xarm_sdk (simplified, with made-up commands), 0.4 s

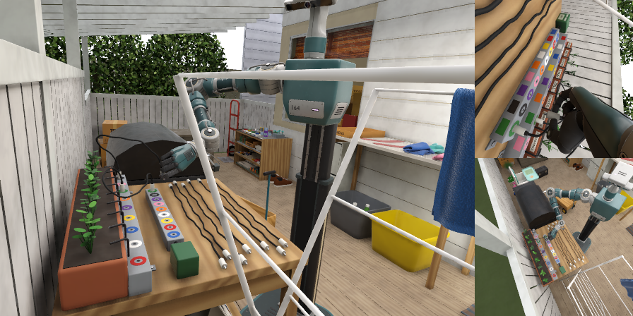R 485 -310 108, 57 -66 -49, 75 66 0, 1, tips 17 35 106, 21 57 107, 6 45 62, -10 42 56, -22 42 51. Base. Camera 1053 484 421, -76 -61 -25, -64 77 6
arm.set_servo_cartesian([485.4, -309.5, 108.2, -179.7, 60.6, 131.5])
arm.set_gripper_position(10)
arm.move_thumb(16.6, 35.1, 105.8)
arm.move_index(21.0, 57.4, 106.9)
arm.move_middle(6.2, 45.1, 62.2)
arm.move_ring(-10.1, 42.2, 56.1)
arm.move_little(-21.9, 41.7, 51.1)
base.move(0.0, 0.0, 0.0)

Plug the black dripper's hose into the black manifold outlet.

arm.set_servo_cartesian([486.7, -309.7, 97.7, -179.8, 61.3, 131.4])
arm.set_gripper_position(0)
arm.move_thumb(19.4, 47.4, 99.4)
arm.move_index(20.9, 46.1, 100.8)
arm.move_middle(6.2, 45.2, 62.1)
arm.move_ring(-10.2, 42.4, 55.8)
arm.move_little(-21.4, 41.3, 51.4)
base.move(-0.1, 0.0, 0.0)
